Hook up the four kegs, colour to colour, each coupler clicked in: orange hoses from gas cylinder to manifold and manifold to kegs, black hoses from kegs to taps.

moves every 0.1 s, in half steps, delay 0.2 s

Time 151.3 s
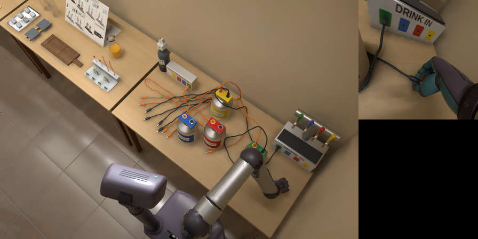C565 R624950353494599512592501539004t516531623i516558623m507543572r490540564l479539558e566821350

R500502498t502525491i503480491m500500497r500500497l500500498
R500500500t502526490i504479490m500500497r500500497l500500498
Rt502526490m500500497l500500498
R500500498t504524490i495478489m500500497r499501498l500501498
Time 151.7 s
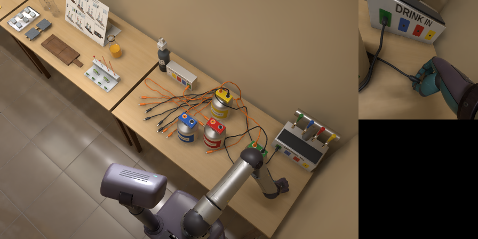C565 R624950353494599512592501539003t516532623i519557624m507543568r491540560l479540555e566821350

Rt507524491i502477489
Rm500501498r499501499l500501499
hold
Rr500501499l500501499
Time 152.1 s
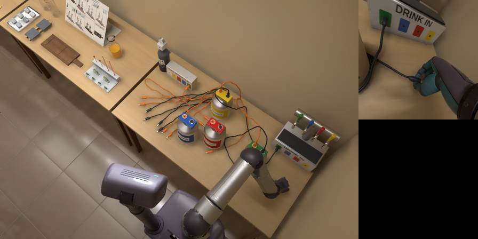C565 R624950354494599513592500539002t513534623i517558624m507543565r490540558l479540552e566821350

hold
hold
R498500490496498499500t506524490m500501499r500501499
R500498480493496497500
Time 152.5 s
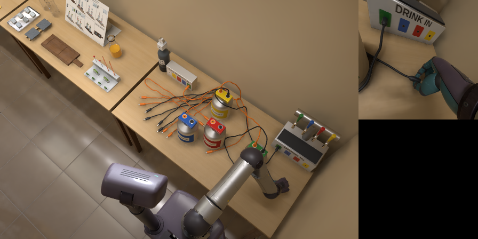C565 R624950353494599513592500540002t514534623i517558624m507544563r490541557l478542551e566821350

R502494461491496496500
R504492442489496494500
R509490425489496494500t503517494i503484493r500501499l500500499
R511492412489494494500t502509497i501491497e514508489
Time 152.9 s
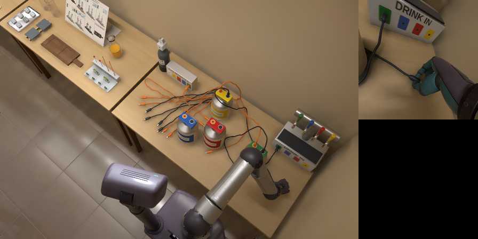C565 R624950350496600509591500541003t517534623i516558624m507545563r490542556l478542551e566821350

R512496408489494494500t501509498e516512489
R510500410489494494500i500491497e518520488
R507502423489496494500e514520491
R504504442491496496500t500511497i501490497e509518496
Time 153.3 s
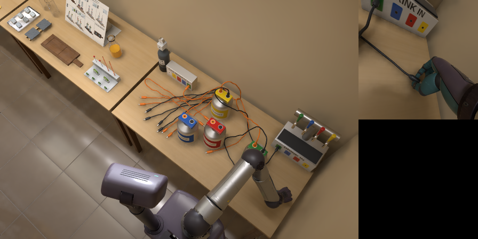C565 R626949336499600502590500544004t518533624i516559624m507545563r490543555l478542550e568822349

R503502463493496497500e504514499
Re502508500
R500500492498500498500i502488496
hold
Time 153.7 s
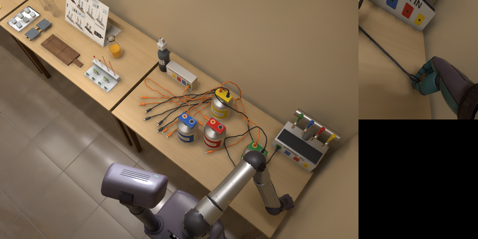C565 R627949327501600497589500546004t518533624i516559624m507545562r490543555l478542550e570825348

hold
hold
Rt500505498i501494498
Rt500501500i500500501
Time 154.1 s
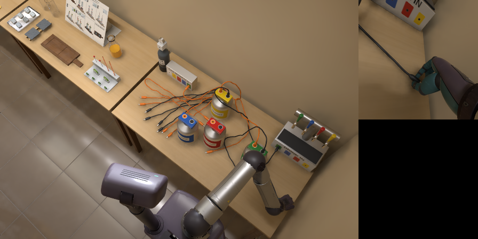C565 R627949327501600497589500546004t518533624i516559624m507545562r490543555l478542550e569825348

Rt500498500i500502500
Rt500498500i500502500
Rt500498500i500501499
hold
